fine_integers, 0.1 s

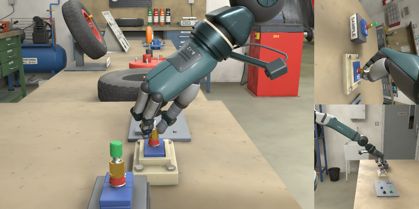R 621 -144 64, 15 -44 -88, 95 32 0, 3, tips 14 33 125, 16 59 126, 7 43 74. Camera 787 335 240, -32 -91 -26, -94 34 -1
62122,-14384,6434,15861,22027,-3912,286,1439,3324,12456,1557,5913,12605,660,4306,7362

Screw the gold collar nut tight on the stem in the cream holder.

62109,-14413,6272,17079,22043,-3533,0,1539,3524,12356,1657,5613,12505,656,4302,7346
